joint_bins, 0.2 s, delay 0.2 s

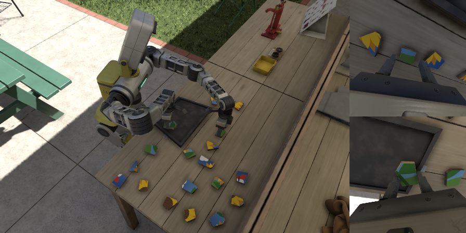R joints 125 28 -114 132 -70 66 84, 284 -81 67, 0 -1 -100, 16 -99 1, 47. L joints 88 -4 -78 42 79 -96 40, 562 -9 50, 0 0 -100, 9 100 0, 61. Torso joints 266. Base. Camera 617 -871 1173, -22 59 -78, 94 35 0

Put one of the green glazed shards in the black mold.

129 109 132 123 130 122 160 88 128 128 128 127 128 128 128 142 128 128 128 128
